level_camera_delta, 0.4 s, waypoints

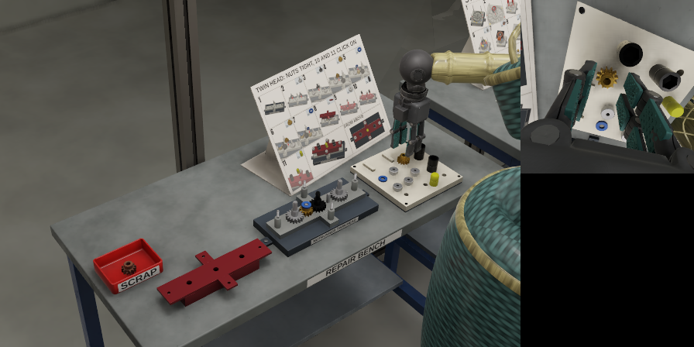R 389 1132 1627, 1 100 1, 64 0 -77, 38. Base. Camera 1211, 0 60 80, 100 0 0

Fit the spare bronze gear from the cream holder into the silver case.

R499524500500486500500 B500500500
